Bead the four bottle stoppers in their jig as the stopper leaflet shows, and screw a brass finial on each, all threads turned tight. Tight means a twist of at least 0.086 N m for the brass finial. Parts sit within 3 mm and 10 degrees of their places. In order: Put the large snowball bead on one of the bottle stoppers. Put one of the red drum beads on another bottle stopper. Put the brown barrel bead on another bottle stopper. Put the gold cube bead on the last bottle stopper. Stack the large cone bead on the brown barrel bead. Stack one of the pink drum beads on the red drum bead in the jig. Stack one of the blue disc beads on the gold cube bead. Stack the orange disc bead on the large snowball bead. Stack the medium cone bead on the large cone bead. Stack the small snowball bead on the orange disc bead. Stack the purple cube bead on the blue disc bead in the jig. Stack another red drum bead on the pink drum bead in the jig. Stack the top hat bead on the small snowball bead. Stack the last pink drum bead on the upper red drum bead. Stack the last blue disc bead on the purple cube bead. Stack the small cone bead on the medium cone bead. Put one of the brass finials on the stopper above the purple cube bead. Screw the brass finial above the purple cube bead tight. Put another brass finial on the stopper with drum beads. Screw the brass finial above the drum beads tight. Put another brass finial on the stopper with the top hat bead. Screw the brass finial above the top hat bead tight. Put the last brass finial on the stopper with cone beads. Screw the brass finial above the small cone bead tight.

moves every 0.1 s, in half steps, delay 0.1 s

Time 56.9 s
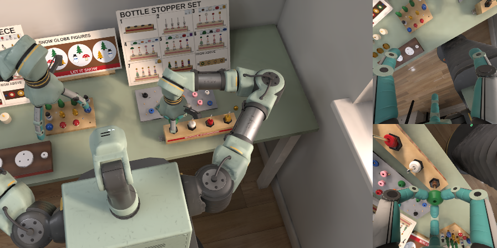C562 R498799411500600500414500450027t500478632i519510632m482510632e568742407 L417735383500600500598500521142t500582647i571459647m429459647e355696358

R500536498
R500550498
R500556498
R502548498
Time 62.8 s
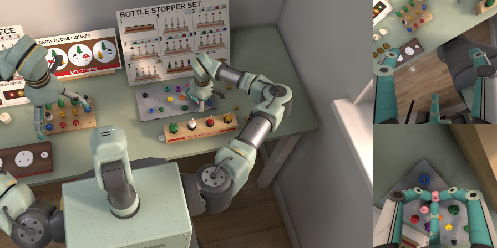C562 R523825446500600500416500446015t500485633i514509633m487507633e576751401 L417735383500600500598500521142t500582647i571459647m429459647e355696358

Rt500502497i495497496
Rm504498497
Rt500503498m505498497
Rm504498497
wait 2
R500488498
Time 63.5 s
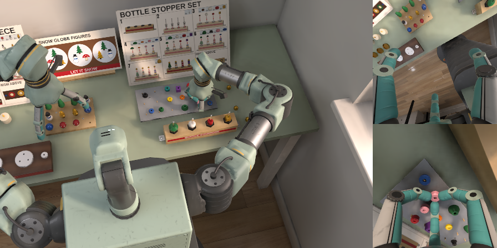C562 R523825446500600500416500446015t500484632i514508632m487507632e576751401 L417735383500600500598500521142t500582647i571459647m429459647e355696358

R500474496
R503448488
R506426475
R512410455
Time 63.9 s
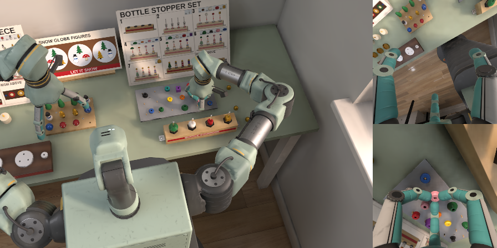C562 R524821445500600500416500446015t500484632i514508632m487507632e577749400 L417735383500600500598500521142t500582647i571459647m429459647e355696358

R516406434
R521408420
R524414410t500504498i494497496m505497497
R524418406t500504497i493496495m506497496
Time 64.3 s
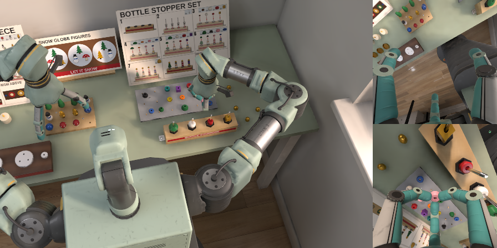C562 R526806435500600501416500446015t500484632i514508632m487507632e584742396 L417735383500600500598500521142t500582647i571459647m429459647e355696358

R524422408t500505497
R521430418
R516444432
R510464455
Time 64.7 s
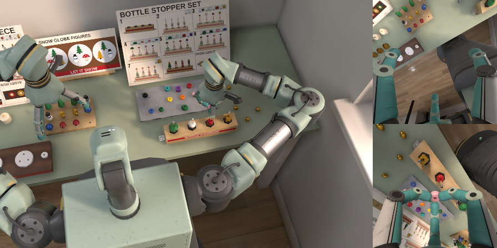C562 R531794421500600501416500446015t500485632i514508632m487507632e592736388 L417735383500600500598500521142t500582647i571459647m429459647e355696358

hold
Rt500503498i495497497m504498498
hold
hold
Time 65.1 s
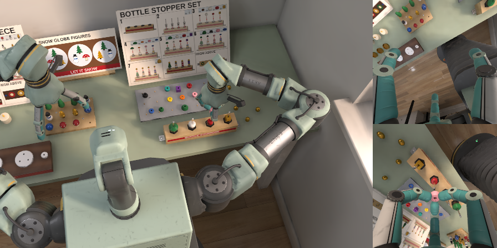C562 R532791417500600500416500446015t500484632i514508632m487507633e594735385 L417735383500600500598500521142t500582647i571459647m429459647e355696358

hold
hold
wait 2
R498514500
R498528502
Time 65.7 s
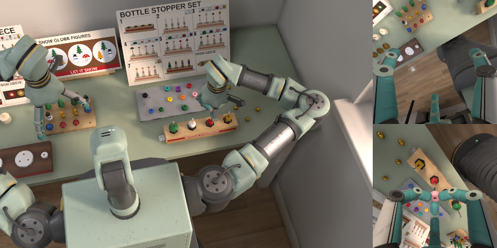C562 R532791417500600500416500446015t500484632i514508632m487507633e594735385 L417735383500600500598500521142t500582647i571459647m429459647e355696358

R498534502
R498526500
R498518498
R500514498
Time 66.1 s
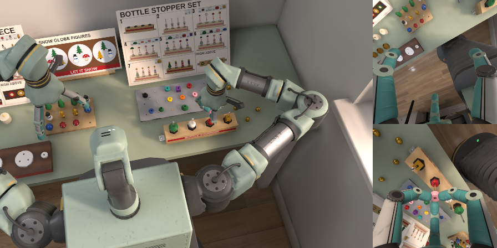C562 R531796418500600500416500446015t500484632i514508632m487507633e594737386 L417735383500600500598500521142t500582647i571459647m429459647e355696358

R500522496
R500532498e496506504
R500546498e494516505
R498550498e493518507
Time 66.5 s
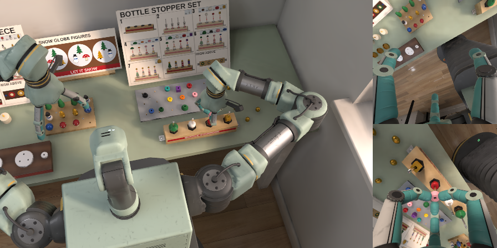C562 R532801418500600500416500446015t500484632i514508632m487507633e594738386 L417735383500600500598500521142t500582647i571459647m429459647e355696358

R500546496
R498534496t500502499i497497497m503499498
R500518498500500500500t500501499i499499499m501500499
Rt500499500i501500500m499500500
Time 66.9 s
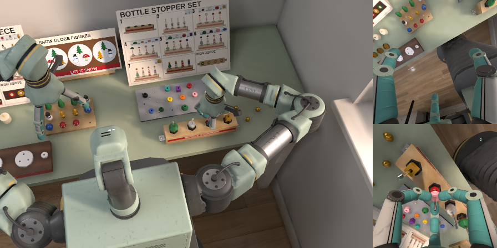C562 R531808418500600500416500446015t500484632i514508632m487507633e594741386 L417735383500600500598500521142t500582647i571459647m429459647e355696358

Rt500498500i502501500m498501500
Rt500496500i503502500m496502500
Rm496503500
hold
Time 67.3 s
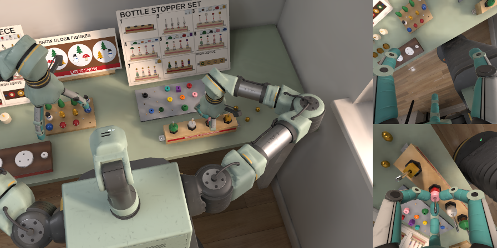C562 R532809418500600500416500446020t500481632i516509632m485508632e594741386 L417735383500600500598500521142t500582647i571459647m429459647e355696358

hold
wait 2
R498482498t500499500i501501500m499501500
R498468498
R498448498
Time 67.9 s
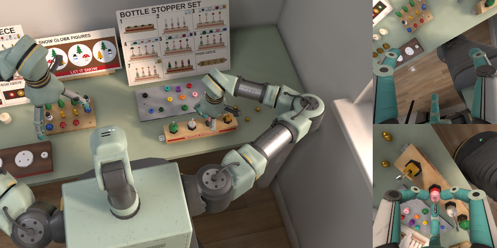C562 R532808418500600500416500446024t500480632i518510632m483510633e594741386 L417735383500600500598500521142t500582647i571459647m429459647e355696358

R500440500
R502438518
R503446540
R504476570
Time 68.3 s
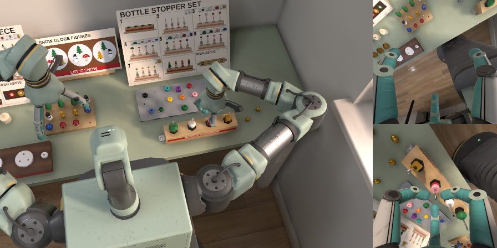C562 R532800419500600500416500446025t500480632i518510632m482511633e594738386 L417735383500600500598500521142t500582647i571459647m429459647e355696358

R506508590
R506540598
R508558596
R507576582
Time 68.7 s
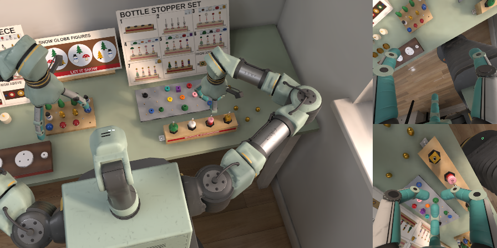C562 R532799432500600499416499446025t500480632i518510632m482511633e590737391 L417735383500600500598500521142t500582647i571459647m429459647e355696358

R506586568
R504584544
R502572524
R501546510
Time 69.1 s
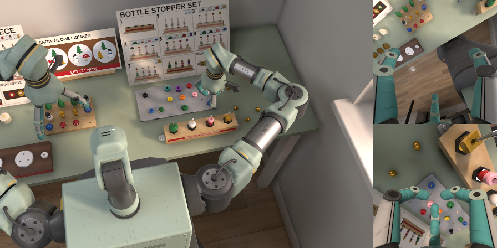C562 R533812444500600499416499446026t500480632i518510632m482511633e584743396 L417735383500600500598500521142t500582647i571459647m429459647e355696358

R500524502
hold
hold
hold
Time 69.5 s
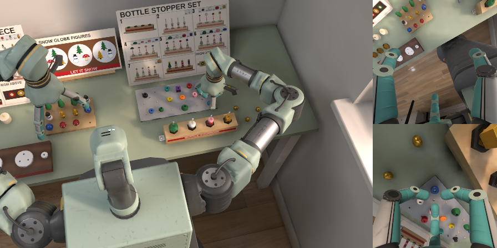C562 R533819445500600500416500446026t500480632i518510632m482511633e583747396 L417735383500600500598500521142t500582647i571459647m429459647e355696358

R500470498
R500444498
R498408498
R498392496
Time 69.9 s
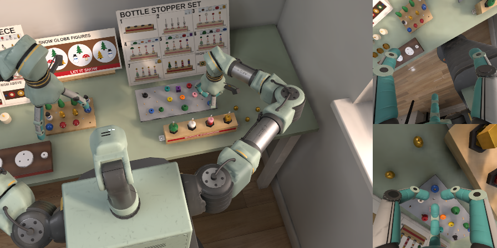C562 R534816446500600500416500446026t500480632i518510632m482511633e583745396 L417735383500600500598500521142t500582647i571459647m429459647e355696358

R498392496
R498410496
R500442496
R500470498
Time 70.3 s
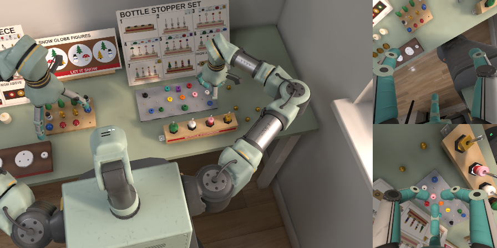C562 R533800445500600500416500446026t500480632i518510632m482511633e584738396 L417735383500600500598500521142t500582647i571459647m429459647e355696358

R500488498
hold
hold
hold
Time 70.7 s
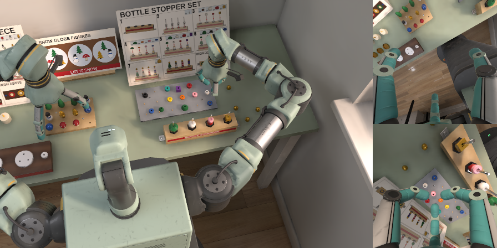C562 R533796445500600500416500446026t500480632i518510632m482511633e584736396 L417735383500600500598500521142t500582647i571459647m429459647e355696358

R498522498
R498548498e493516507
R500584498e491536507
R500602498
R500602496
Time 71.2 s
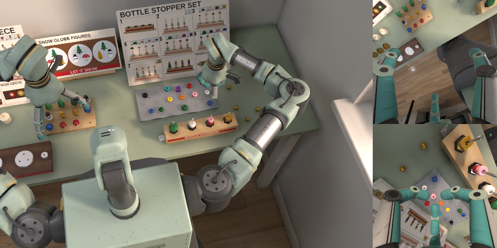C562 R533802446500600500416500446026t500480632i518510632m482511633e584738396 L417735383500600500598500521142t500582647i571459647m429459647e355696358

R498584496
R500552498
hold
R500506498
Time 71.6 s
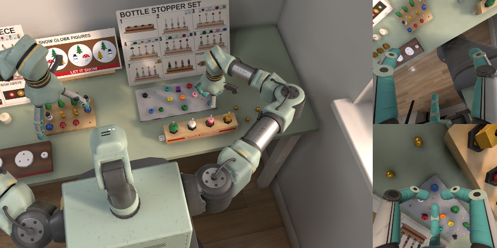C562 R533818445500600499416500446026t500480632i518510632m482511633e583745397 L417735383500600500598500521142t500582647i571459647m429459647e355696358

hold
hold
hold
R498516498
R498532498
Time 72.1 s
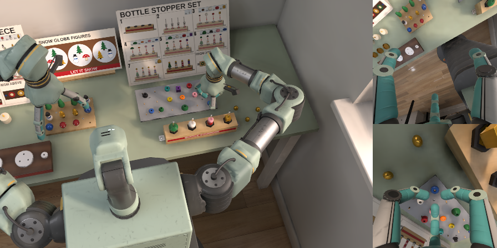C562 R533819446500600500416500446026t500480632i518510632m482511633e583746396 L417735383500600500598500521142t500582647i571459647m429459647e355696358

R498542496
R500538498
R500524498
hold
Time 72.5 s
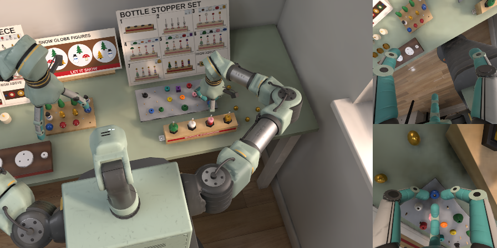C562 R533825445500600500416500446026t500480632i518510632m482511633e582749397 L417735383500600500598500521142t500582647i571459647m429459647e355696358

R498502498
Rt500504500i497498500m503498500
Rt500505500i496498500m504497500
Ri496498500m504497500
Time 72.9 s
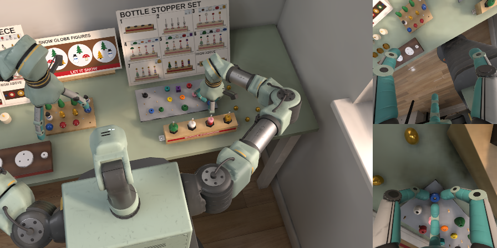C562 R533826446500600500416500446024t500480632i518510632m483510633e581750397 L417735383500600500598500521142t500582647i571459647m429459647e355696358

Rt500503501i496498500m504497500
Rt500503501i496498500m504498500
Rt500499500i499499499m501500499
Rt500501498i496498497m504498497
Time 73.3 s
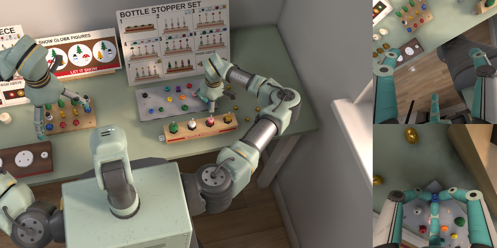C562 R533826446500600500416500446015t500485633i514508633m486508633e581750397 L417735383500600500598500521142t500582647i571459647m429459647e355696358

Rt500502497i496497496m505497496
Ri497498498m504498498
Ri496498498
Rt500503498i495497497m504497497
